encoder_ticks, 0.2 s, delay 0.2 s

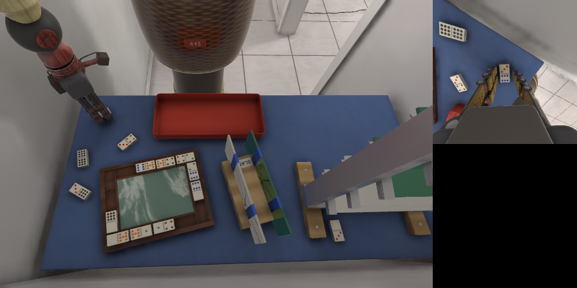R joints 43 31 49 95 2 4 14, 336 -288 787, 0 0 -100, -86 -51 0, 39. Torso joints 355. Base. Camera 719 15 1374, -41 5 -91, 5 100 4
2543,2400,2608,3133,2066,2098,2209,39,355,0,0,2048

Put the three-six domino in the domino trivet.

2542,2400,2608,3133,2066,2097,2209,17,355,0,0,2048
